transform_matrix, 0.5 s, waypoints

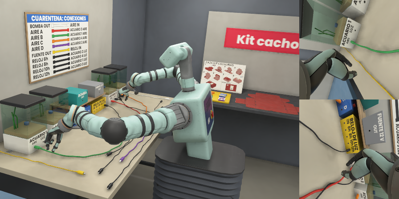R 599 -387 901, 11 -41 -90, 94 33 -3, 9, tips 12 24 104, 13 54 105, 6 36 62. L 589 410 897, 6 39 -92, -99 14 -1, 9, tips 13 -24 104, 13 -55 105, 5 -36 62. Base. Camera -148 1313 1501, 30 -91 -30, -94 -33 7
right matrix: -0.309 0.944 0.111 0.599 0.851 0.327 -0.411 -0.387 -0.425 -0.033 -0.905 0.901; gripper: 0.009; thumb: 0.012 0.024 0.104; index: 0.013 0.054 0.105; middle: 0.006 0.036 0.062
left matrix: -0.129 -0.990 0.061 0.589 -0.910 0.142 0.390 0.410 -0.395 -0.005 -0.919 0.897; gripper: 0.009; thumb: 0.013 -0.024 0.104; index: 0.013 -0.055 0.105; middle: 0.005 -0.036 0.062
base: 0.000 0.000 0.000

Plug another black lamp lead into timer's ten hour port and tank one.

right matrix: -0.075 0.997 0.023 0.584 0.924 0.079 -0.375 -0.453 -0.376 -0.007 -0.927 0.891; thumb: 0.013 0.024 0.104; index: 0.012 0.055 0.105; middle: 0.005 0.036 0.061
left matrix: -0.059 -0.998 0.029 0.580 -0.925 0.066 0.374 0.448 -0.375 -0.005 -0.927 0.891; index: 0.012 -0.055 0.105
